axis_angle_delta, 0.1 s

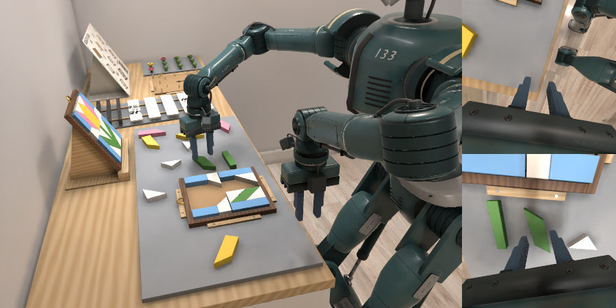R 479 -281 55, 1 0 -100, 95 31 1, 39. L 312 141 95, 1 0 -100, -100 -3 -1, 30. Base. Camera 604 845 645, -16 -87 -47, -98 21 -6

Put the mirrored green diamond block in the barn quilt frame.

right position: -0.1 0.1 -1.2; rotation: -0.01 1.00 -0.01 0.7
left position: 0.0 0.0 0.0
